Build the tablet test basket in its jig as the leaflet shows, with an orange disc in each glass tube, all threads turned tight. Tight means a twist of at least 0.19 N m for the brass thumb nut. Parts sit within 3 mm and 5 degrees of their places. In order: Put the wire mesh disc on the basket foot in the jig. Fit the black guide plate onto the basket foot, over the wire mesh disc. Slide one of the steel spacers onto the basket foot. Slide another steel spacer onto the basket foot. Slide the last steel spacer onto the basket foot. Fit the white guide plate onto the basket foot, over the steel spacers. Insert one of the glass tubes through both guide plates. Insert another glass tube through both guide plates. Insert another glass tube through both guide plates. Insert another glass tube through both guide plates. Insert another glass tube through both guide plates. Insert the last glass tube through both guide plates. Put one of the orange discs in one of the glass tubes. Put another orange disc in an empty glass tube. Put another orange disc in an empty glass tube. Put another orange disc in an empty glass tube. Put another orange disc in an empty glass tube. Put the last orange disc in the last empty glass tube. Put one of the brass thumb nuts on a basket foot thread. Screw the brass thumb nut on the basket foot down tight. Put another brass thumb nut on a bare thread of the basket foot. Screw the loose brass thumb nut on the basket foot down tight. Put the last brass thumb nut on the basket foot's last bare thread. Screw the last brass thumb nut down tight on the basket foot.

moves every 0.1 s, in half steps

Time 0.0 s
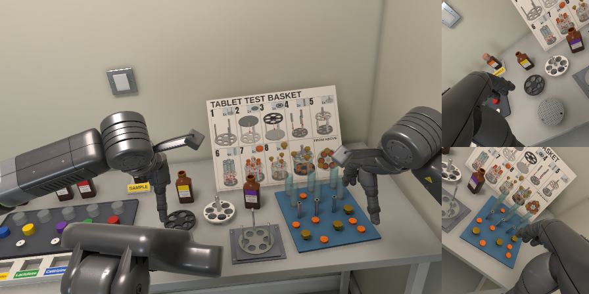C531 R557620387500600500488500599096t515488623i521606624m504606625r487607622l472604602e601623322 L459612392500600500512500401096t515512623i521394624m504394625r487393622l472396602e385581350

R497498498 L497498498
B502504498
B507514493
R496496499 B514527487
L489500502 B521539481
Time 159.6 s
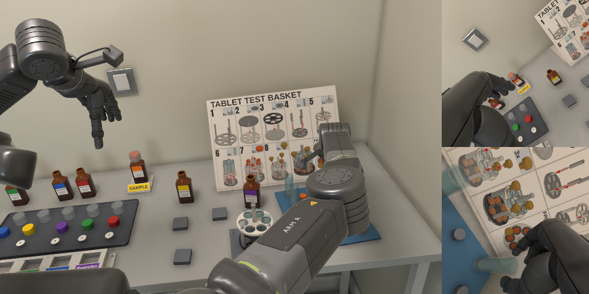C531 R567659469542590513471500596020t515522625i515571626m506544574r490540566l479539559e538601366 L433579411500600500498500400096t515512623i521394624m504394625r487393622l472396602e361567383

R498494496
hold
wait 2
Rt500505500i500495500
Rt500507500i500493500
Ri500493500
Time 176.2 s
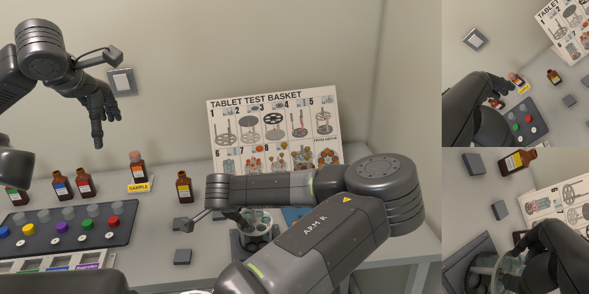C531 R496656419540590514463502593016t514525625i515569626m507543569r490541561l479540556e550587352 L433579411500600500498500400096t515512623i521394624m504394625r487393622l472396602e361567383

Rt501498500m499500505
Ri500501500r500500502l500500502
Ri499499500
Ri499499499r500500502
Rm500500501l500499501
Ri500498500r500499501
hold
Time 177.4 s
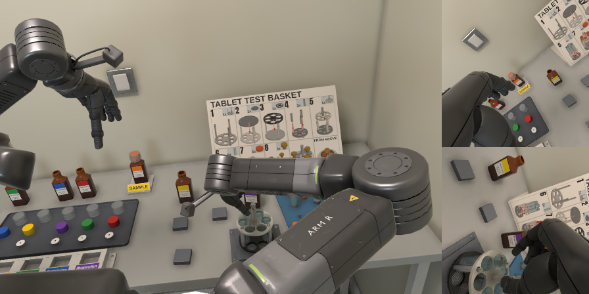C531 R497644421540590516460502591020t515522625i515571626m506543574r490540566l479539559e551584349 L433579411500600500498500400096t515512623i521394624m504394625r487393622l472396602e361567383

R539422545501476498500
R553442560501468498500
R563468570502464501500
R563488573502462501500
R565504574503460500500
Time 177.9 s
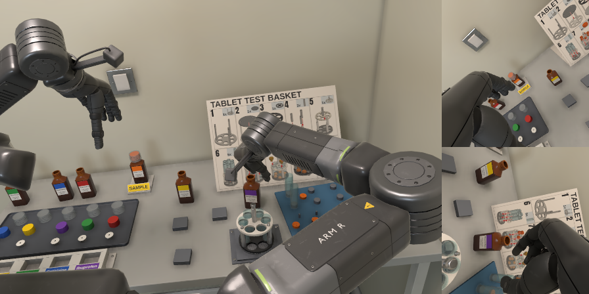C531 R512635438533591527435501576020t515522625i515571625m506543574r490540566l479539559e555582343 L433579411500600500498500400096t515512623i521394624m504394625r487393622l472396602e361567383

R563514573503460500500
R565524574503460500500
R563534573503460500500
R562544572503462500500
R559552565503464500500
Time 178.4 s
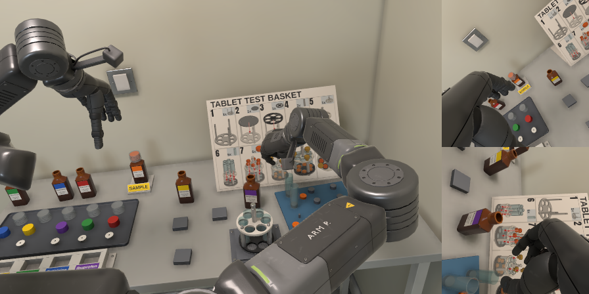C531 R528644458521590537413500550020t515522625i515571625m506543574r490540566l479539559e550591352 L433579411500600500498500400096t515512623i521394624m504394625r487393622l472396602e361567383

R545554550503472500500
R528550530503482500500
R512528514502490497500
R503508502
R500496497501500498500
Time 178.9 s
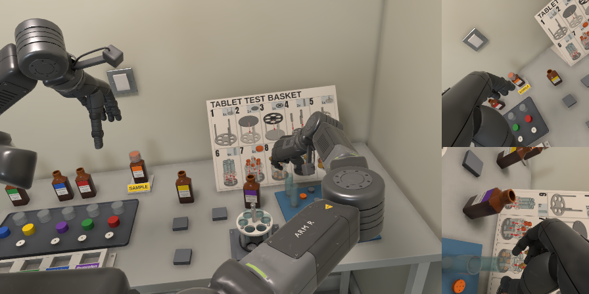C531 R533652464517590540408500539020t515522625i515571625m506543574r490540566l479539559e543600362 L433579411500600500498500400096t515512623i521394624m504394625r487393622l472396602e361567383

hold
hold
R499510502
R498522503e490506510
R497528500
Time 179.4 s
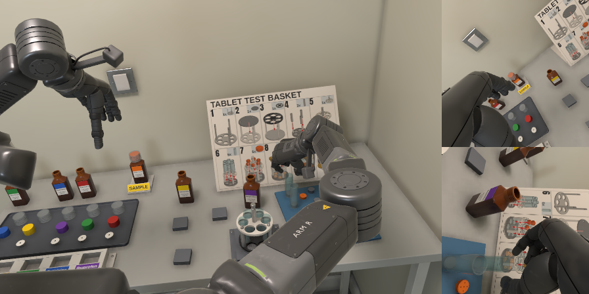C531 R533656465517590540408500539020t515522625i515571625m506543574r490540566l479539559e542600362 L433579411500600500498500400096t515512623i521394624m504394625r487393622l472396602e361567383

R498522499
R498514496
R497504498
hold
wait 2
Rt501506500i500496501
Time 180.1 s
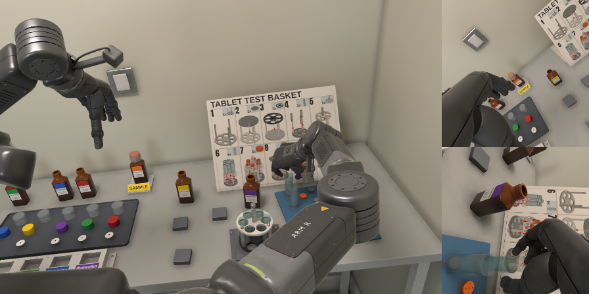C531 R533659465517590540408500540020t515522625i515571625m506543574r490540566l479539559e542602363 L433579411500600500498500400096t515512623i521394624m504394625r487393622l472396602e361567383

hold
Rt500506500i500495500
Rt500505500i500493500
Rt500505500i500493500
Rt500501499i500497499
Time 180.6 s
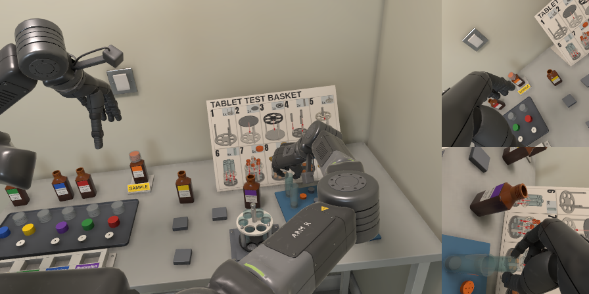C531 R533659465517590540408500540011t515528625i515566626m506543574r490540566l479539559e542602363 L433579411500600500498500400096t515512623i521394624m504394625r487393622l472396602e361567383

Rt501505498i501495498m500500498r500500499l500500499
Rm500500497r500500497l501500498
Rt500508499i500494499l501500497
Rt500507499i500494499m500500497r500500497
R497486498
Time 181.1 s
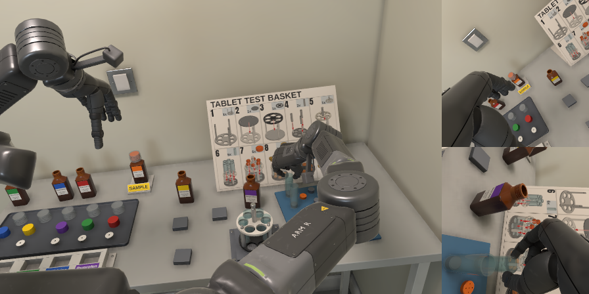C531 R533659465517590540408500540010t515529625i515565626m506543571r491540563l479539557e542602363 L433579411500600500498500400096t515512623i521394624m504394625r487393622l472396602e361567383

R497470498m500500497r499501498l500501498
R498448496
R496430492500498500500
R488412482500492500500
R477404466500486500500e519452477
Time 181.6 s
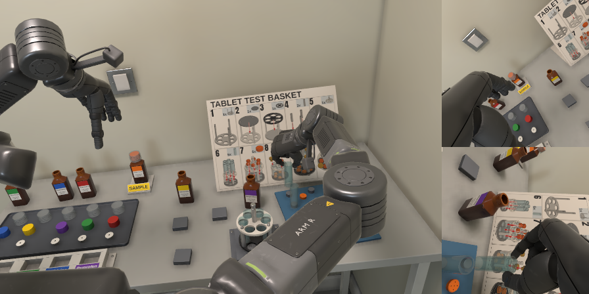C531 R532646463517590541407500537010t515529625i515565626m506543568r490541561l479540555e544596361 L433579411500600500498500400096t515512623i521394624m504394625r487393622l472396602e361567383

R470404449500480500500
R462410436500474500500
R457420427500470500500
R451430421499466502500
R449442414497462500500
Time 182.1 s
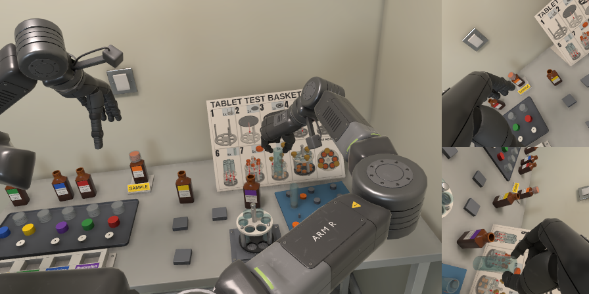C531 R523624447507590544401500515010t515529625i515565626m506543568r490541561l479540555e551588350 L433579411500600500498500400096t515512623i521394624m504394625r487393622l472396602e361567383

R444454410498460499500
R442466409500460500500e521494461
R443478408499460502500e520500462
R445498409499460502500e518508464
R445518411499462502500e515512472
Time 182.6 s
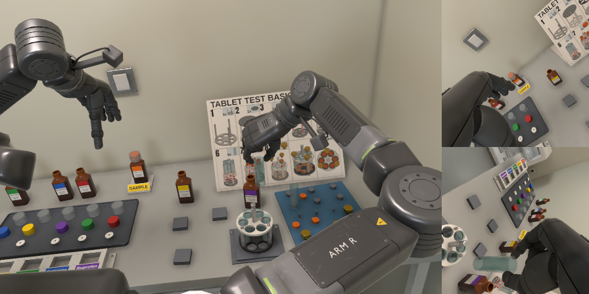C531 R509617425492589544402501481010t515529625i515565626m506543568r490541561l479540555e557587340 L433579411500600500498500400096t515512623i521394624m504394625r487393622l472396602e361567383

R452542426497468500500
R465564445497476500500
R479576468499486502500
R491574486500494500500
R496554495500498500500
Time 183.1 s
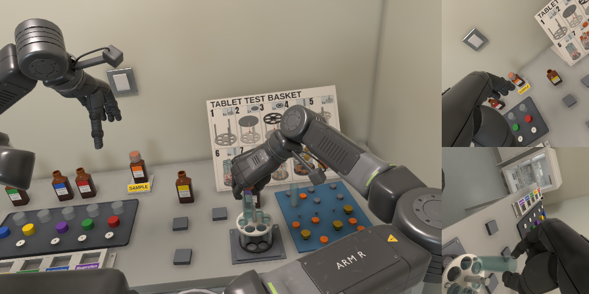C531 R501633413484590541407500463010t515529625i515565626m506543568r490541561l479540555e560593335 L433579411500600500498500400096t515512623i521394624m504394625r487393622l472396602e361567383

R498526499
R498504499
hold
hold
R497508500
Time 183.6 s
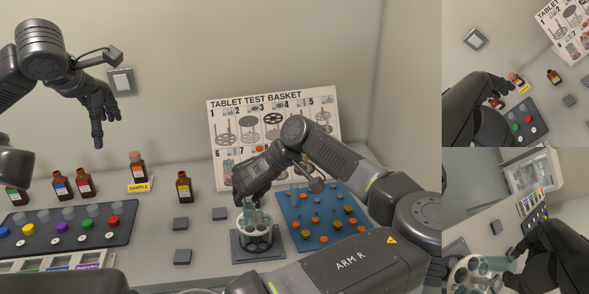C531 R501637413484590541407500463010t515529625i515565626m506543568r490541561l479540555e560594335 L433579411500600500498500400096t515512623i521394624m504394625r487393622l472396602e361567383

R496518502500500497500
R496516502
hold
hold
hold
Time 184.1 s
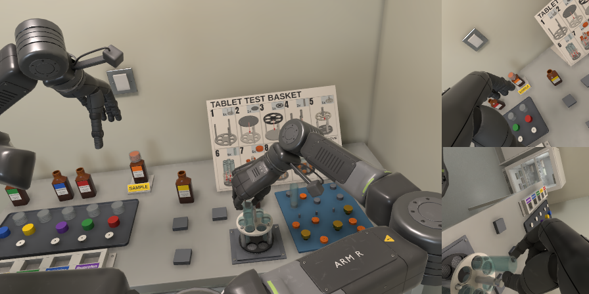C531 R501640413485590541407501463010t515529625i515565626m506543568r490541561l479540555e559594336 L433579411500600500498500400096t515512623i521394624m504394625r487393622l472396602e361567383

R497500498
R498504499
R498508499
R498506499
R497502498
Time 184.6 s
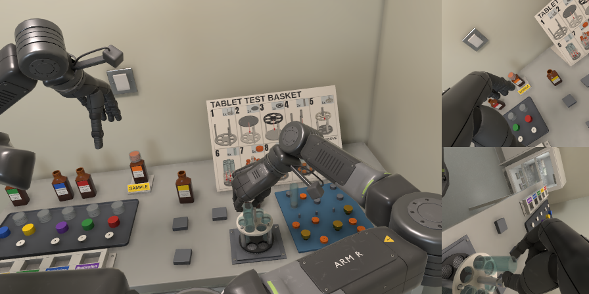C531 R501641414485590541407501463010t515529625i515565626m506543568r490541561l479540555e559595336 L433579411500600500498500400096t515512623i521394624m504394625r487393622l472396602e361567383

hold
hold
hold
R500514497e501494498
R500530497498500499500e500498500
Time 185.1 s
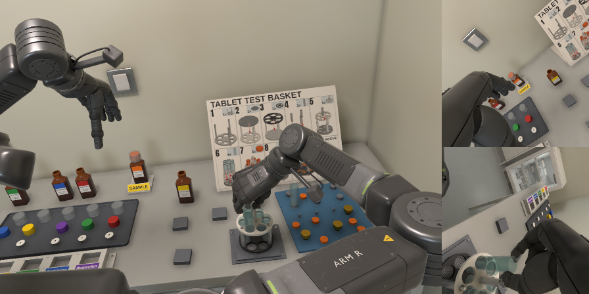C531 R501644413485590540407501463010t515529625i515565626m506543568r490541561l479540555e559594336 L433579411500600500498500400096t515512623i521394624m504394625r487393622l472396602e361567383

R500540497e498506506
R498540499e498514506
R498540499
R500538497
R498524496
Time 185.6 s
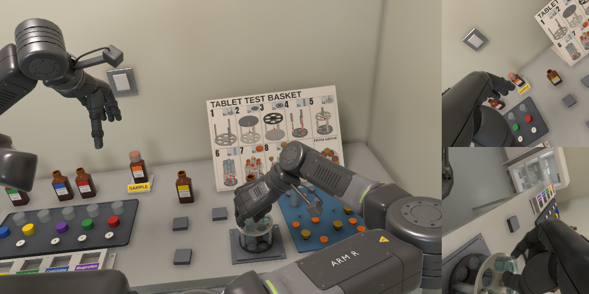C531 R501654413485591540407501463010t515529625i515565626m506543568r490541561l479540555e559597337 L433579411500600500498500400096t515512623i521394624m504394625r487393622l472396602e361567383

hold
hold
R498498499
hold
R498498499498500499500
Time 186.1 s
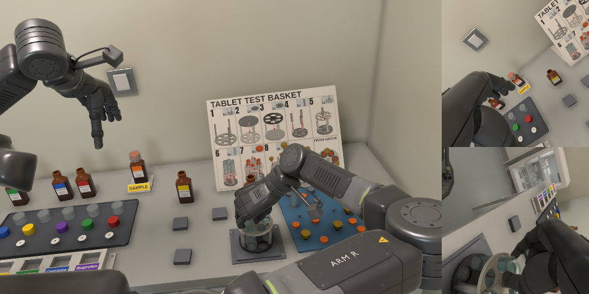C531 R501655413485591540407501463010t515529625i515565626m506543568r490541561l479540555e559598337 L433579411500600500498500400096t515512623i521394624m504394625r487393622l472396602e361567383

R497496498498500496500
R496498499498500496500t499506498i501493498r500501499
R497502498
R498506499
R500508497
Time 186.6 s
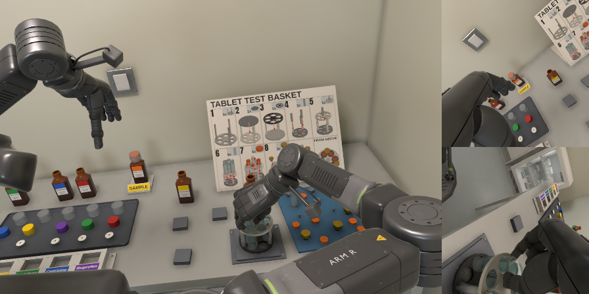C531 R501656413487591539407502463010t514529624i515565625m506543568r490541560l479540555e559597338 L433579411500600500498500400096t515512623i521394624m504394625r487393622l472396602e361567383

R498506499
hold
Rt502506499i501494499
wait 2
Rt501503499i501497499
Rt499500500i500499500
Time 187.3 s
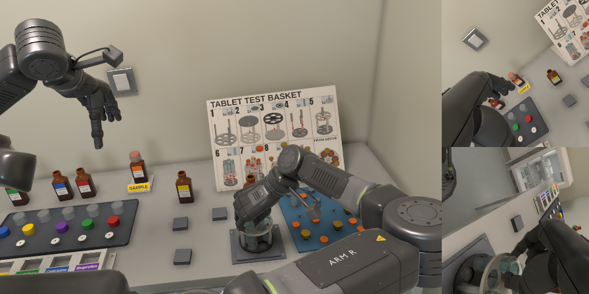C531 R501656413487591539407502463010t514529624i515565626m506543568r490541560l479540555e559598338 L433579411500600500498500400096t515512623i521394624m504394625r487393622l472396602e361567383

Rt500499500i500501500
Rt500498500i500501500
Rt500497500i500502500
Rt500497500i500503500
Rt500497500i500504500
Ri499504500
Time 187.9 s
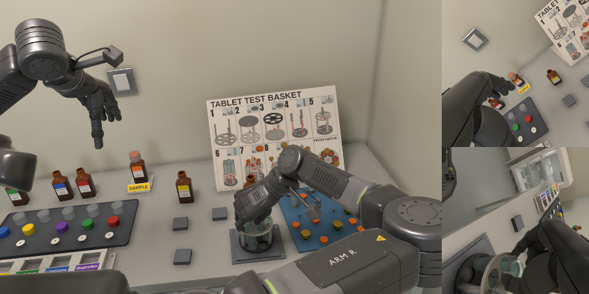C531 R501656413487591539407502463015t513525624i515567626m506543568r490541560l479540555e559598338 L433579411500600500498500400096t515512623i521394624m504394625r487393622l472396602e361567383

Ri499504500
Rt501500500i500501500m500500502r500500502l500500502
Rt501500500i500499500r500498503
Rt501500500m500500502r500499505
Rt501500500m500500502r500499503l500500502
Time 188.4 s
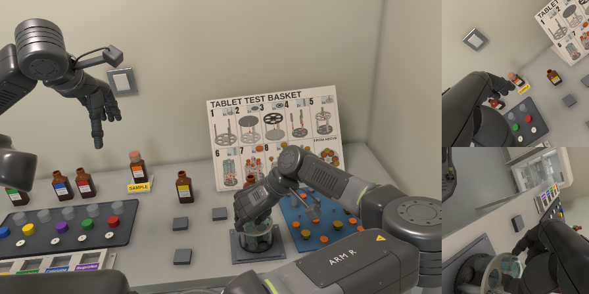C531 R501657413487591539407502463018t514524624i515570626m506543570r490540564l478540557e558598338 L433579411500600500498500400096t515512623i521394624m504394625r487393622l472396602e361567383

Rm500500502r500500502
Rm500500502r500500502l500500502
Rt500499500m500500502r500500501
R498494496502500504500m500500502
R499490494505500506500l501499501
R499492494m500501502
Rt501500500
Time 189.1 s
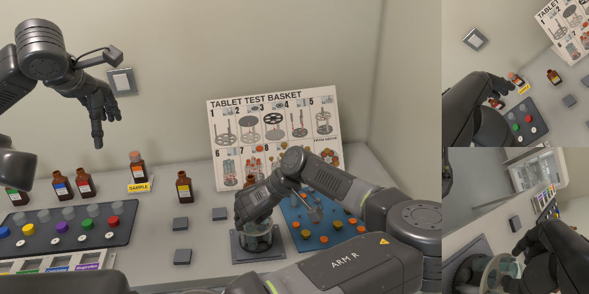C531 R501656413484590541407500463018t514523624i515570626m506543573r490540566l479539559e559598336 L433579411500600500498500400096t515512623i521394624m504394625r487393622l472396602e361567383

hold
hold
hold
Rt500502500i500496500
Rt500504500i500494500
R497496498502500501500t500504500i500493499
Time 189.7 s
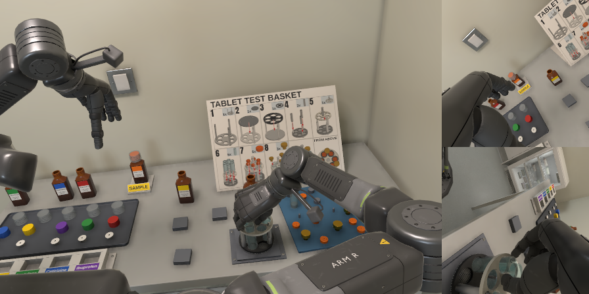C531 R501656413484590541407500463014t515526624i515566626m506544574r490540566l479539560e559598336 L433579411500600500498500400096t515512623i521394624m504394625r487393622l472396602e361567383

Rt500504500i501493499
R498498499t500504500i501494500
Rt500503499i500497499m500500499
Rt500504499i500496499m500500497r500501498l500500498
Rt500507498i500494498r500500497
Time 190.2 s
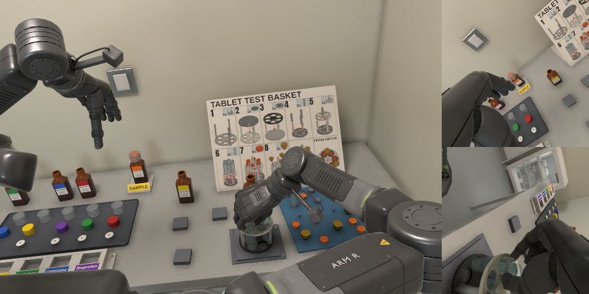C531 R501656413484590541407500463012t515527624i515563625m506544573r490540565l479539559e559598336 L433579411500600500498500400096t515512623i521394624m504394625r487393622l472396602e361567383

Rt500507499i501494499m500500497l500500497
Rm500500497r500500497
hold
R497492498m500500497r500501498l500501498
R497488498
hold
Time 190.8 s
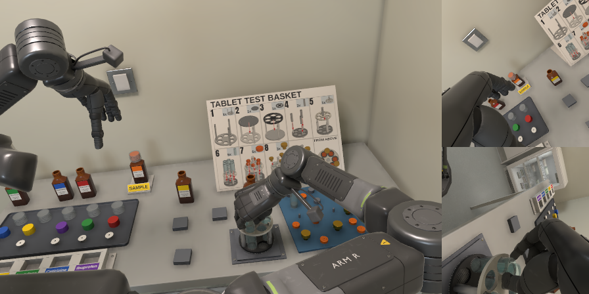C531 R501655413484590541407500463011t515527624i515563626m507544568r490541561l478540555e559598336 L433579411500600500498500400096t515512623i521394624m504394625r487393622l472396602e361567383

R500494497
hold
hold
hold
R498498499497500500500
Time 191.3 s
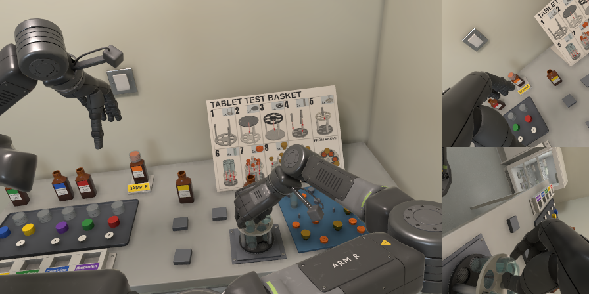C531 R501654413484590541407500463011t515527624i515563626m507544568r490541561l478540555e559598336 L433579411500600500498500400096t515512623i521394624m504394625r487393622l472396602e361567383

hold
R498502499497500500500
R498506499
R497508498
R497506498
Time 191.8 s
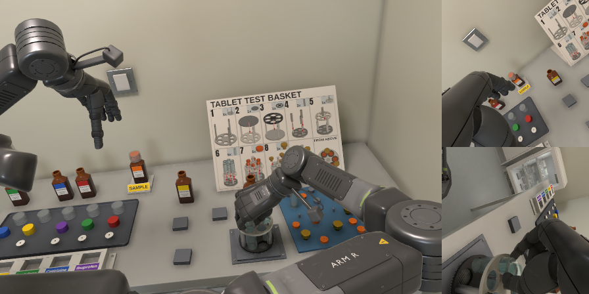C531 R501656413483590539407499463011t514528624i515563626m507544568r490541561l478540555e559598337 L433579411500600500498500400096t515512623i521394624m504394625r487393622l472396602e361567383

R498504499t502506499
hold
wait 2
Rt501503499i500497499
Rt499500500i500499500
Rt500499500i500501500
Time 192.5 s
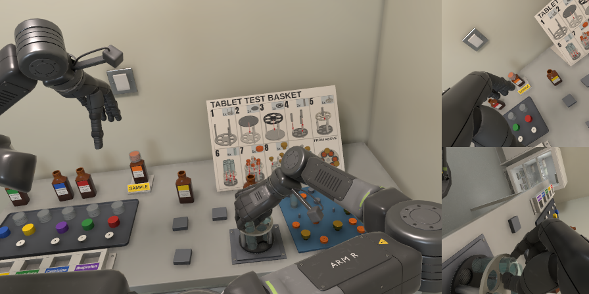C531 R501656413483590540407499463012t514527624i515564626m507544568r490541561l478540555e559599337 L433579411500600500498500400096t515512623i521394624m504394625r487393622l472396602e362567383

Rt500498500i500502500
Rt500498500i500502500
Rt500497500i500503500
Rt501497500i500506500m500500502r500500502l500500502
Rt501499500
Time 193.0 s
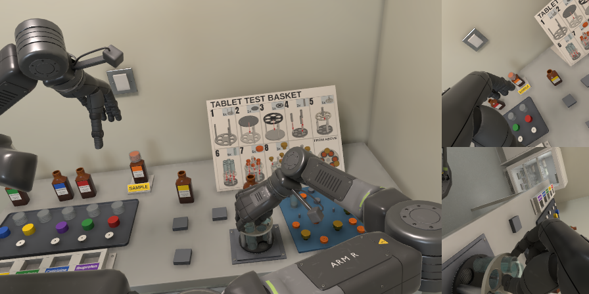C531 R501657413483590539407499463017t514524624i515568626m507544568r490541561l478540555e559599337 L433579411500600500498500400096t515512623i521394624m504394625r487393622l472396602e361567383

Ri500503499m500501503l500500502
Rm500500502r500500502l500500502
Ri500499500m500500502r500500502
Rm500500502r500500502
Rm500500502r500500502l501500501
hold
Rm500500502r500499501
Rt500499500l500499501
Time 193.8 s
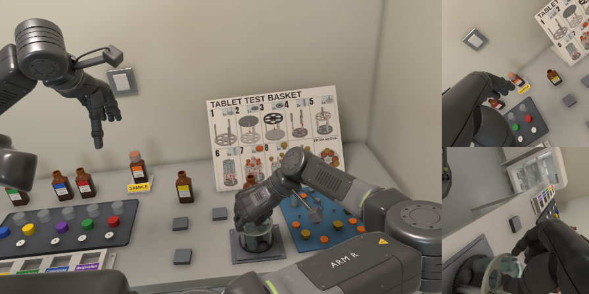C531 R501656413483590539407499463018t515524624i515570626m507544573r490540566l479540559e559599337 L433579411500600500498500400096t515512623i521394624m504394625r487393622l472396602e361567383

R497494498503500500500
R495492496
hold
R497496498501500498500
R498496499
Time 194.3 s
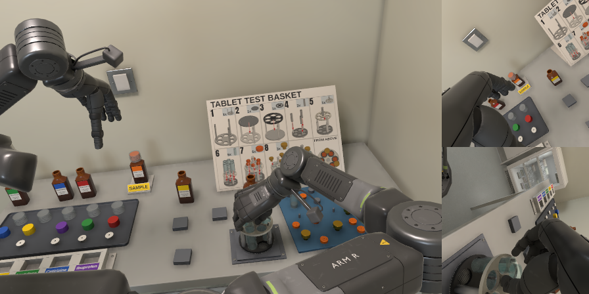C531 R500656413484590541407500463019t515523624i515570626m507544574r490540566l479539560e559599336 L433579411500600500498500400096t515512623i521394624m504394625r487393622l472396602e361567383

hold
hold
Rt500505500i500494500
hold
Rt500505500i500494500
Rt500505500i500494500
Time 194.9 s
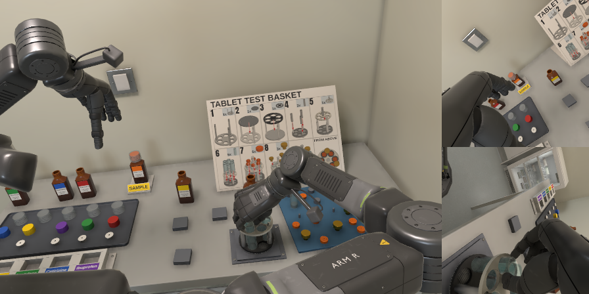C531 R501656413484590541407500463013t515527624i515565626m507544574r490540566l479539560e559598336 L433579411500600500498500400096t515512623i521394624m504394625r487393622l472396602e361567383

Rt500501499i500497499
Rt501504499i501494498m500499498r500501498l500500499
Rm500500497r500500497l501500497
Rt501507499i501495499
Rt500507499m500500497r500500497
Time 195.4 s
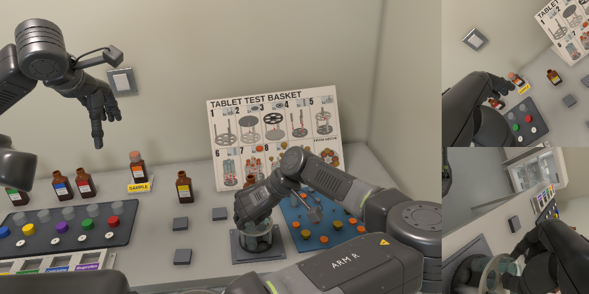C531 R501656413484590541407500463012t515527624i516563625m507544572r490540564l479539557e559598336 L433579411500600500498500400096t515512623i521394624m504394625r487393622l472396602e361567383

Rt500506499m500500497l500501498
R497496498
R497490498i500494499m500500498r500501498
R498488499
hold
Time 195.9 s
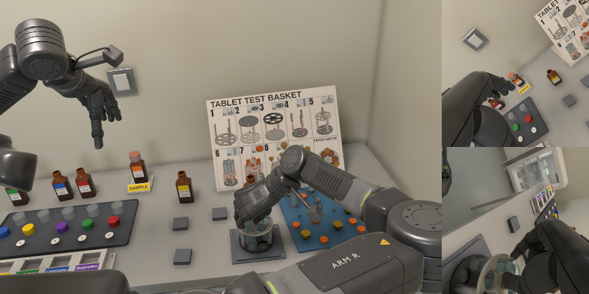C531 R500655413484590541407500463011t515528624i515564626m507544568r490541561l479540555e559598336 L433579411500600500498500400096t515512623i521394624m504394625r487393622l472396602e361567383

R500496497
hold
hold
R498498499499500502500
hold
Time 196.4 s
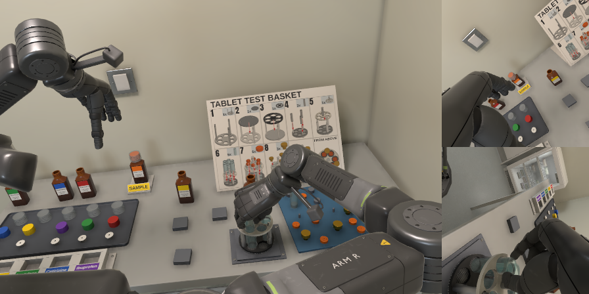C531 R501654413484590541407500463011t515528624i515564626m507544568r490541560l479540555e559598336 L433579411500600500498500400096t515512623i521394624m504394625r487393622l472396602e361567383

R498502499499500502500
R498504499
R498506499
R497506498
R497504498
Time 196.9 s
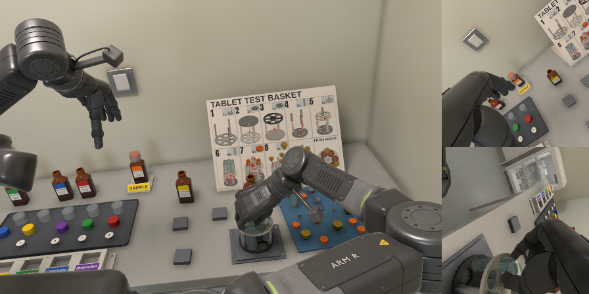C531 R501656413483590540407499463011t515528624i515564626m507544568r490541560l479540555e559599337 L433579411500600500498500400096t515512623i521394624m504394625r487393622l472396602e361567383

hold
hold
hold
Rt500503499i501497499
Rt499500500i500499500
Rt500499500i500501500
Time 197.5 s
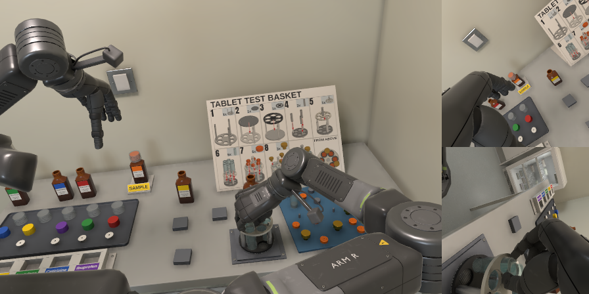C531 R501657413483590540407499463012t515527625i515564626m507544568r490541560l479540555e559599337 L433579411500600500498500400096t515512623i521394624m504394625r487393622l472396602e361567383

Rt500498500i499502500
Rt500498500i499503500
Rt500497500
Rt500497500i500506500m500500502r500500502l500500502
Rt500499500i500504499m500499503r500499503l500499502
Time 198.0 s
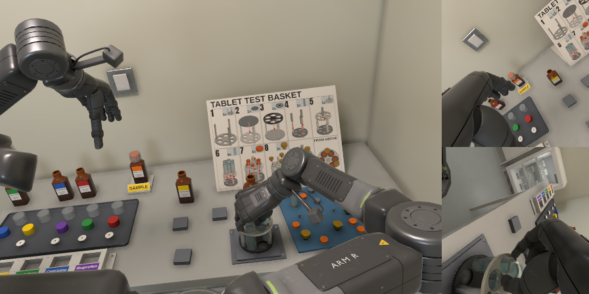C531 R501656413483590540407499463018t515523625i515569626m507544569r490541561l479540556e559599337 L433579411500600500498500400096t515512623i521394624m504394625r487393622l472396602e361567383

Rm499500505r500498503l500499503
Rm499499503r500499503l500500502
Ri500499500m500500502l500500502
Ri500499500m500500502
Rr500501501
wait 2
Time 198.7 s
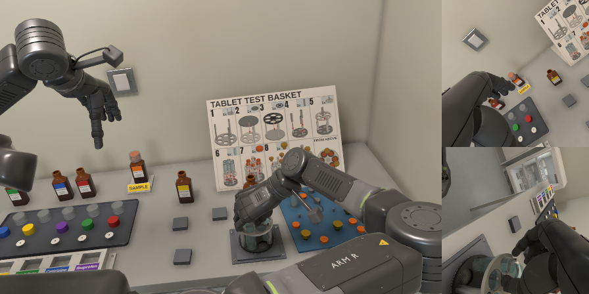C531 R501656413483590540407499463018t515524625i515570625m506543574r491540565l478539559e559599337 L433579411500600500498500400096t515512623i521394624m504394625r487393622l472396602e361567383

R498470499t500498500i500501500
R498442499e502480494
R503414502e500472500
R509406509500502500500e498474503
R521414525500506500500e496480509
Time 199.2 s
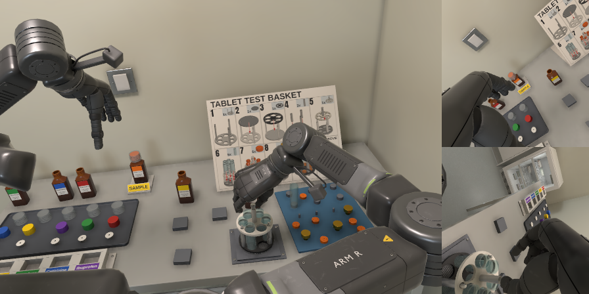C531 R502639415483590540407498464020t515522625i515571625m506543574r491541566l478539559e559595336 L433579411500600500498500400096t515512623i521394624m504394625r487393622l472396602e361567383

R537430544500510500500
R553458560501512498500
R562480572501514498500
R567504575501516498500
R567518575501516498500
